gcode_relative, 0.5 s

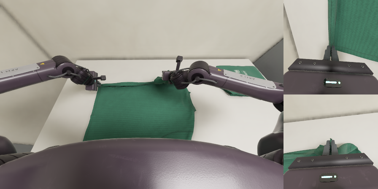R 569 -169 141, 79 0 -61, 0 -100 0, 4. L 536 295 65, 44 0 -90, -90 0 -44, 3. Base. Head 0 58. Camera 124 1 599, 53 0 -85, 0 -100 0

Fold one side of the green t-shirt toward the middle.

T1 G91 G1 X-61.2 Y-4.3 Z-31.0 A0.0 B-1.5 C0.0 S0.0
T2 G91 G1 X-31.4 Y-1.3 Z-9.1 A0.0 B-9.8 C-0.2 S1.8
